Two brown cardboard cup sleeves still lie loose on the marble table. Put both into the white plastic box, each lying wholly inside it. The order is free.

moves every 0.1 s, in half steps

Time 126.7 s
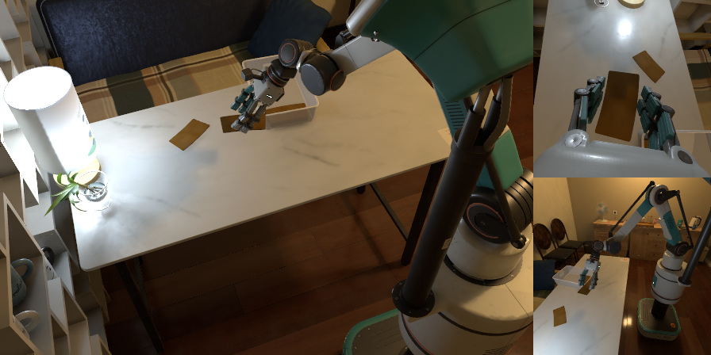C550 R474755527438579494492501600068e571633460

R526496612
R535498611
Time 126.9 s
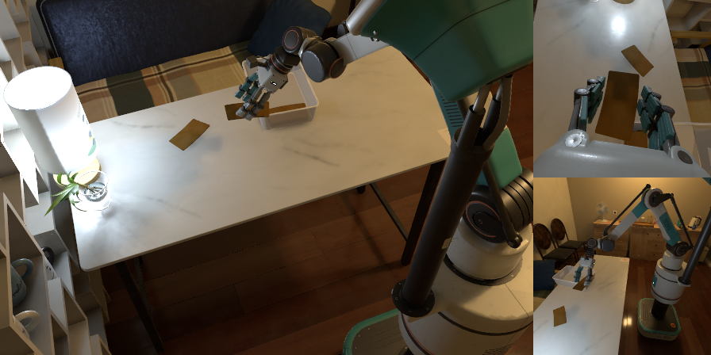C550 R477755540438578494491501600068e572636466

R538498610
R543496608501498503500
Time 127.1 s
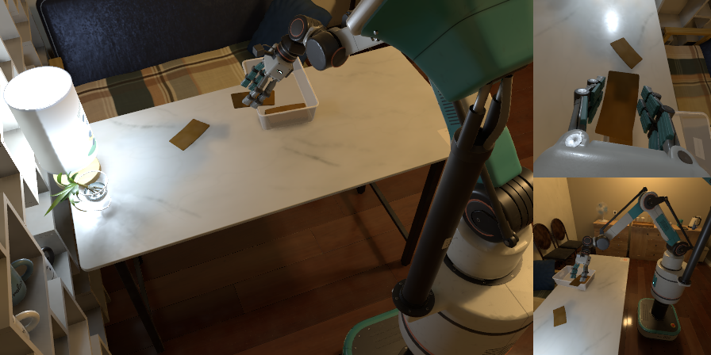C550 R480755549438578494491501600068e573640473

R548496606
R552500605
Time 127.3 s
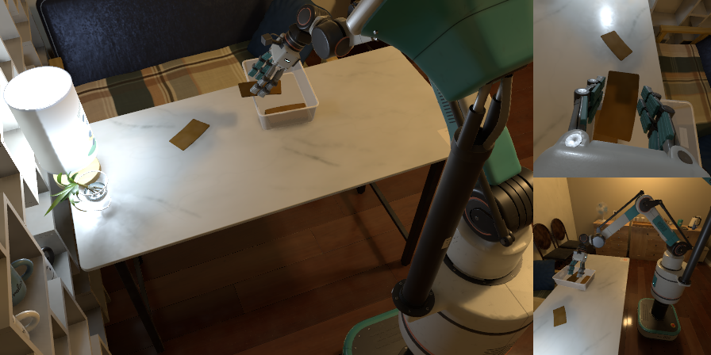C550 R486755564437578493489501599068e575645479

R555506599500500500500
R555514591
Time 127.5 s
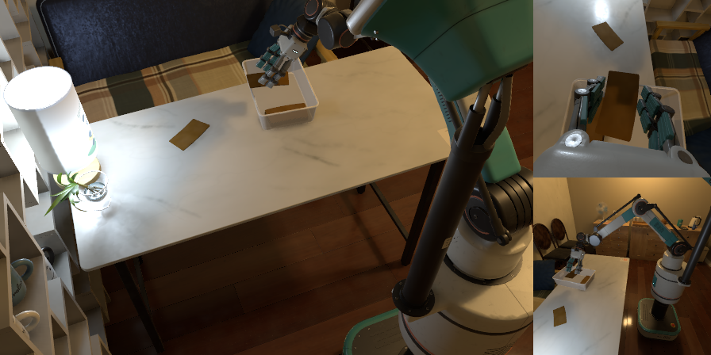C550 R491756573438578493489501599068e577650485

R552522579
R540524558502500501500
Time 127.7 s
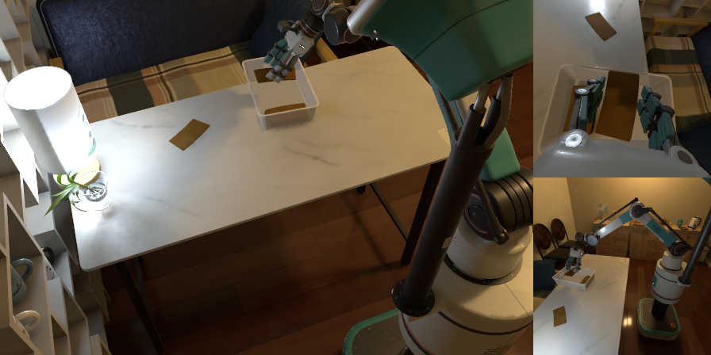C550 R498760584437578492489501599068e579655490

R530524539
R519516522
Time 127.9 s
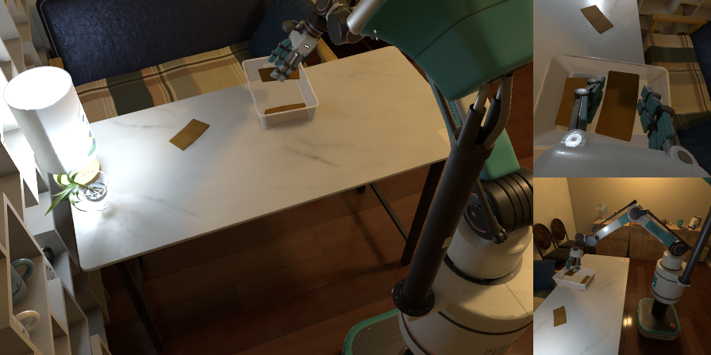C550 R500762587437578493489501599068e580659493

R511510511501500498500
R506502502
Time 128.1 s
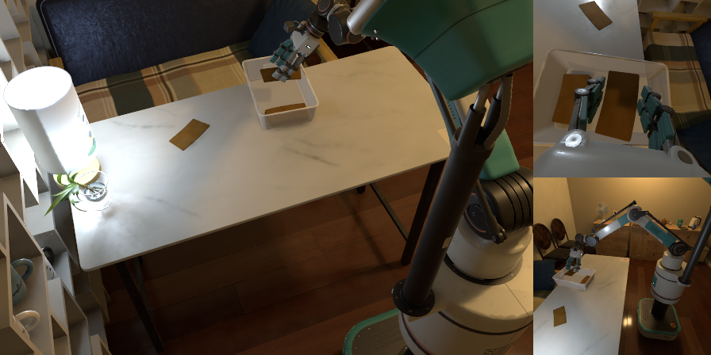C550 R501763588438578493489500599068e581660494

hold
hold
R503520499
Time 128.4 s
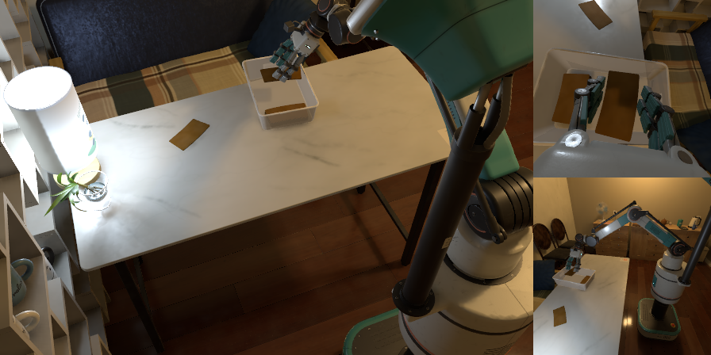C550 R502763588438578493489500599068e581660494

R502546501
R500564500
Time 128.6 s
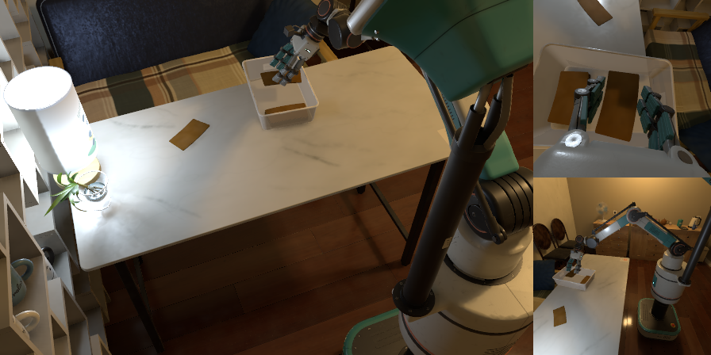C550 R502767588438578493489500599068e580663496

R501568498
R503556497
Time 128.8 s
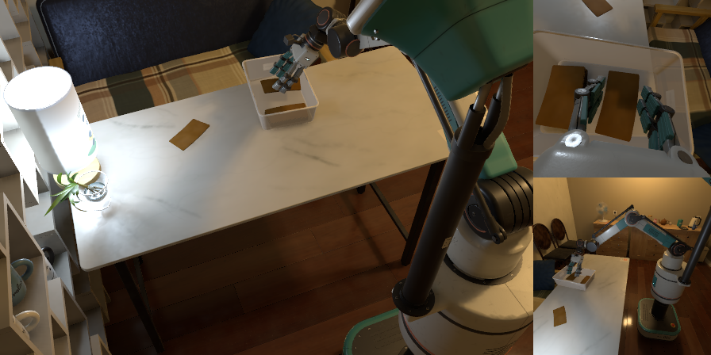C550 R501777588438578493489500599068e579668498

R503540499
R503526499
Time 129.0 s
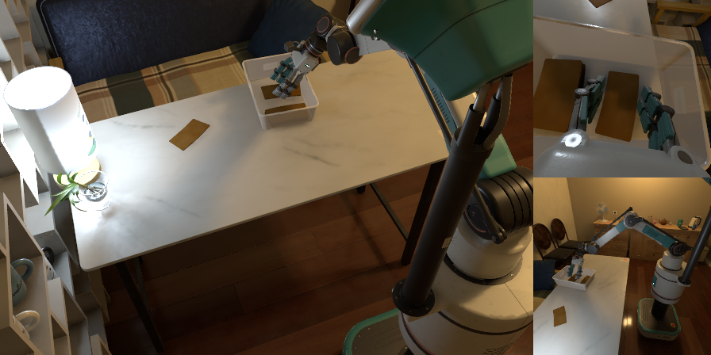C550 R501782588438578493489500599068e578671500

R503514499500500500515
R503506499
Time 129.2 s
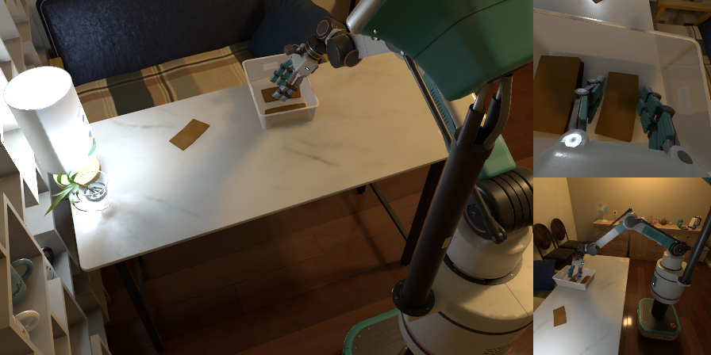C550 R501784588438578493489500599068e578672500

hold
hold
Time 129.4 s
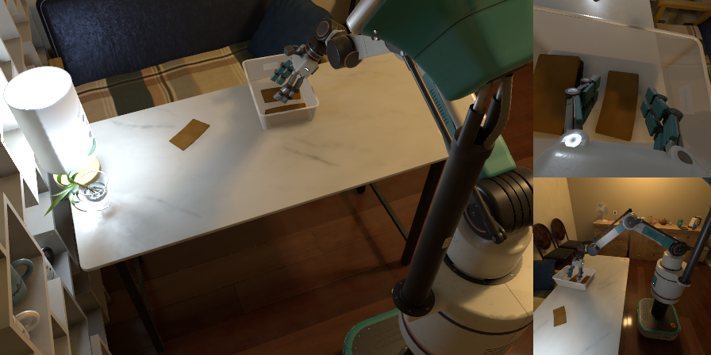C550 R502785588438578493489500599083e578673500

hold
hold
